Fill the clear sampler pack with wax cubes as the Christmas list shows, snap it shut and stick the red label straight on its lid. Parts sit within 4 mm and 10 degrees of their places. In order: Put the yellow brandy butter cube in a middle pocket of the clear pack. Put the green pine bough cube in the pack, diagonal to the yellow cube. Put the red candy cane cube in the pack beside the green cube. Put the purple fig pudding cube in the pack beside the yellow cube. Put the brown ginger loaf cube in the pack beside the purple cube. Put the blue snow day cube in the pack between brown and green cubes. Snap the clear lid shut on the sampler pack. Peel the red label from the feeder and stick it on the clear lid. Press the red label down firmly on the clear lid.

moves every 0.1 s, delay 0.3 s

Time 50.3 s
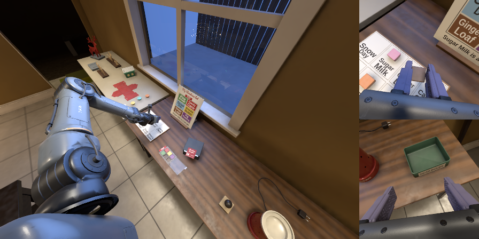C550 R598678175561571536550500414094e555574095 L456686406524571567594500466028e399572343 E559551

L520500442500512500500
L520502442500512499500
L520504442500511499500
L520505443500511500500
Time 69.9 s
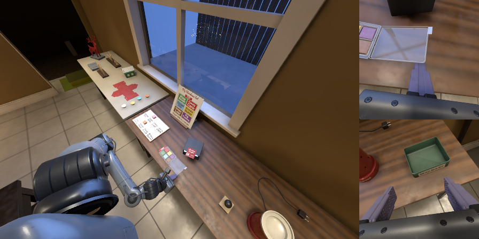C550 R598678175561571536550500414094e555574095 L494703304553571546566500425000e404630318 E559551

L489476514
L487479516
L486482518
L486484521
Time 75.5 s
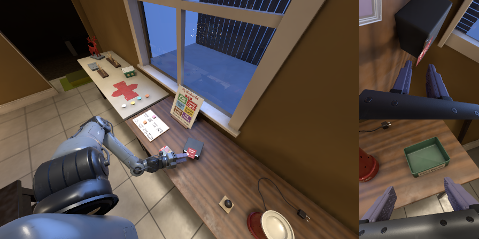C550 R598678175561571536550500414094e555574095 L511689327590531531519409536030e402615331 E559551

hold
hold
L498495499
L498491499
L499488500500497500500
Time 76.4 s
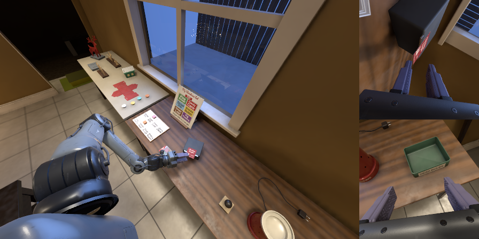C550 R598678175561571536550500414094e555574095 L511685327590531531520409536030e402613333 E559551

L507508502500496500500
L503504502
hold
L500500500500499500500
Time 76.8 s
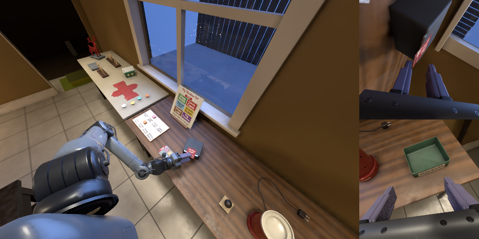C550 R598678175561571535550500414094e555574095 L516688328586531541515409538030e405621328 E559551

hold
hold
L500500502500503500500
L502501504500506500500
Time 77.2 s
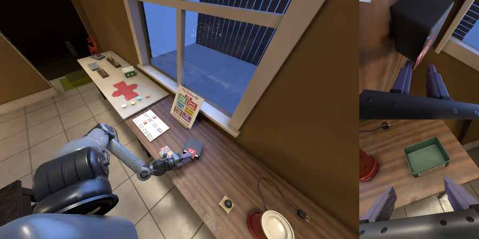C550 R598678175561571536550500414094e555574095 L517689328585531543514409538030e406623327 E559551

L506501508500508500500
L510502510500509500500
L511501509500506500500
L511500508
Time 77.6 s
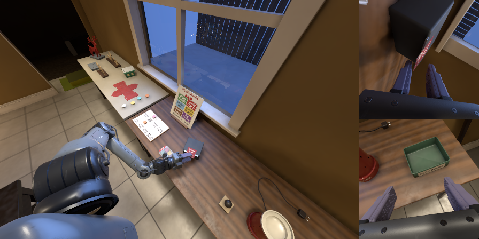C550 R598678175561571536550500414094e555574095 L517689329587531539516409538030e406621329 E559551

L510500506501501500470
hold
hold
hold
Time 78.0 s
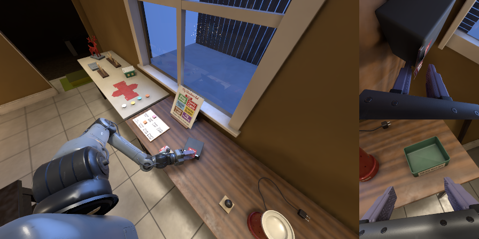C550 R598678175561571536550500414094e555573095 L522690333590531532519409536030e408619332 E559551

hold
hold
hold
hold
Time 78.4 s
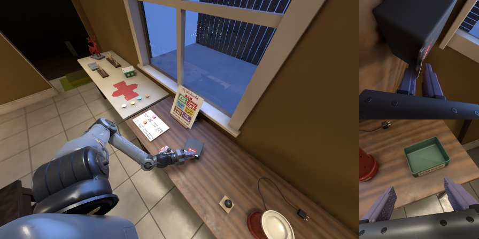C550 R598678174561571535550500414094e555574095 L522691332590532531520409536010e408619332 E559551

hold
hold
L499492499
L496486496499498501500
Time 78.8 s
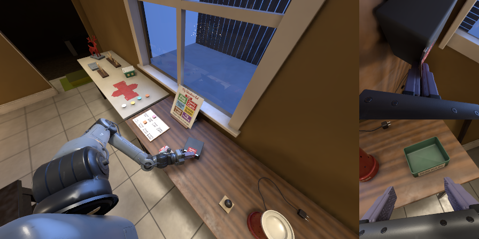C550 R598678175561571535550500414094e555573095 L522691332590531531519408536007e408619331 E559551

L488479493495495500500
L480475492492491498500
L473479500489485498500
L471490509485481499500
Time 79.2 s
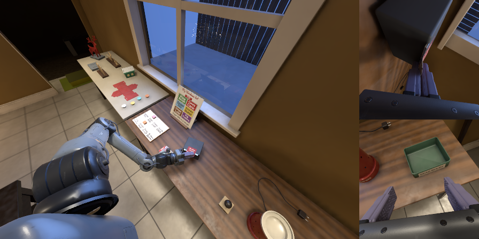C550 R598678175561571536550500414094e555573095 L521688332589532533519409538005e407618332 E559551

L470496511483479498500
L470498511484479498500e494493501
L470500510484480498500
L470501511484479498500
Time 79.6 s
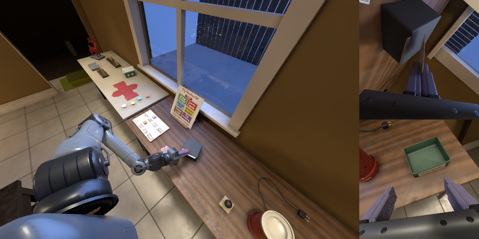C550 R598678175561571536550500414094e555574095 L508681333579539548502420561005e401612332 E559551

L469501510484479498500
L469502509484480498500
L470502510484480498500
L469503510483479499500
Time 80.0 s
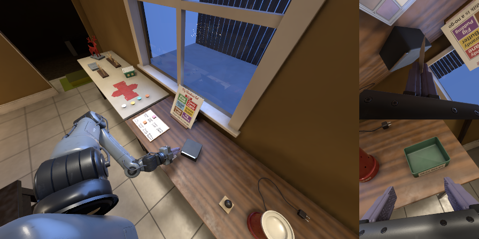C550 R598678175561571536550500414094e555573095 L496680337565549559481436574005e399609333 E559551

L469505509483480499500
L471507508484481498500
L477511504486483498500
L483514500489486499500
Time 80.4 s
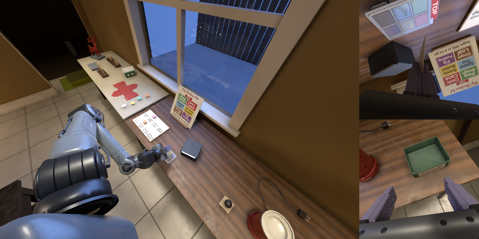C550 R598678175561571536550500414094e555573095 L482682341547563562455456578005e397600336 E559551

L495516495494492500500
L505516491498497500500
L509513489
L509510491
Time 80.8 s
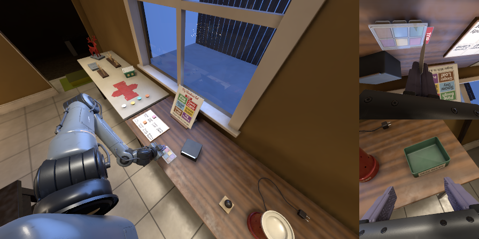C550 R598678175561571536550500414094e555573095 L473687343535573559437471572005e398590340 E559551

L507508493
L505506494
L503504497
hold
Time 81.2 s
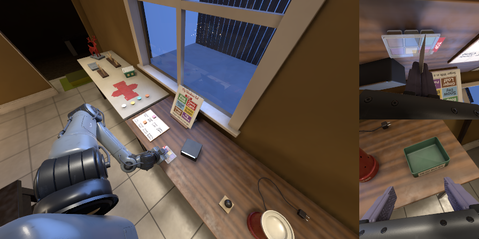C550 R598678175561571536550500414094e555573095 L476692339534573559436472571005e397600336 E559551

L500500500
hold
L500500500
L500499505
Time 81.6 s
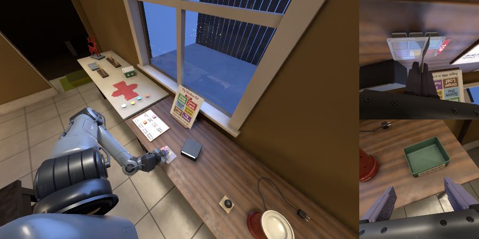C550 R598678175561571536550500414094e555573095 L477694338534573559436472571005e397604334 E559551

L500498510
L501498515501499499500
L502499516
L503502512501499499500
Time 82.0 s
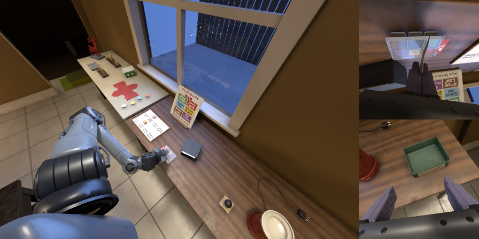C550 R598678175561571536550500414094e555573095 L477694339534573559436472571005e397603335 E559551

L503504508
L504505501498500497500
L504506497496500495500
L503506497495500495500
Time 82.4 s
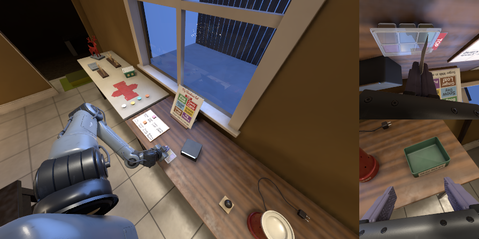C550 R598678175561571536550500414094e555573095 L478694345534572561434472570005e398600336 E559551

L502504497495500496500
L501502498
hold
hold
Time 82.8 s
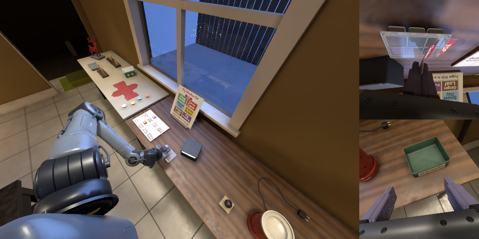C550 R598678175561571536550500414094e555573095 L480696344539573557433480571005e398599337 E559551

hold
L500499502
L500499504
L500499504
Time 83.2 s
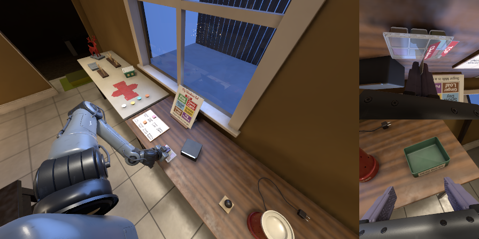C550 R598678175561571536550500414094e555573095 L480696344539573555433482572005e398598337 E559551

L500500504
hold
hold
hold
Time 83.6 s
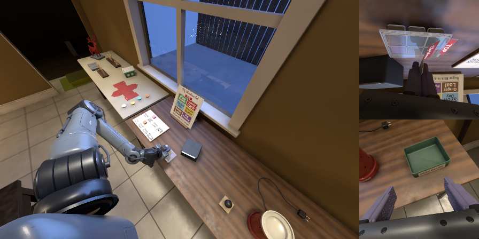C550 R598678175561571536550500414094e555573095 L480696345539573555433482572005e398597338 E559551

L500500500498500498500
L500501500496500496500
L499502501493501493500
L498503501489501490500
